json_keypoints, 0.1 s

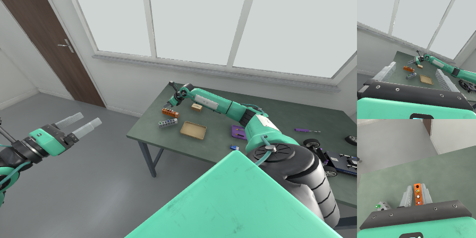R 723 -362 886, 60 37 -71, 53 -85 0, 24. L 522 41 1129, 44 -90 -7, -87 -44 22, 110. Camera 123 -48 1404, 59 -41 -70, -57 -82 0
{"right": {"points": [650.6, -406.8, 971.2, 711.2, -343.3, 886.4, 734.5, -380.8, 886.5]}, "left": {"points": [469.6, 148.3, 1137.9, 465.9, 12.0, 1143.8, 578.7, 69.6, 1114.8]}}

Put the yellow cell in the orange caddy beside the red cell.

{"right": {"points": [629.0, -420.8, 1012.1, 689.4, -357.4, 927.2, 712.8, -394.9, 927.3]}, "left": {"points": [469.4, 148.2, 1137.8, 465.7, 11.9, 1143.8, 578.6, 69.5, 1114.9]}}
